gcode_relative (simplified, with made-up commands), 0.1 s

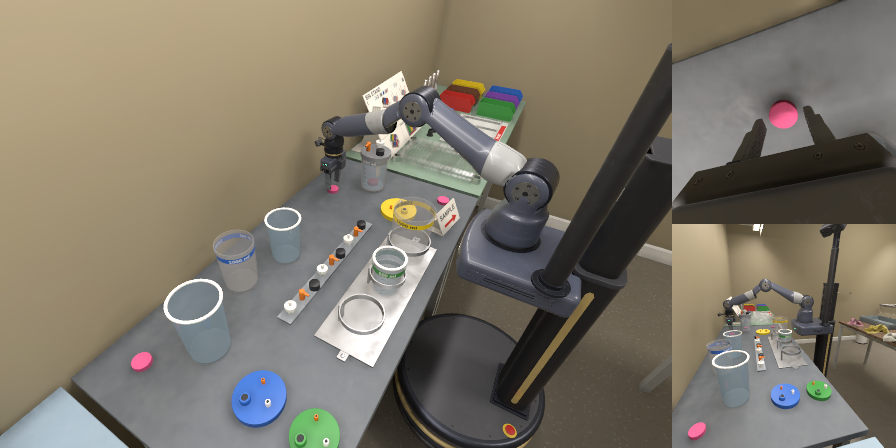R 705 -74 887, 1 0 -100, -1 -100 0, 56. Base. Camera 116 946 1636, 38 -68 -63, -87 -50 2

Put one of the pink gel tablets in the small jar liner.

G91 G1 X0.5 Y0.3 Z-5.6
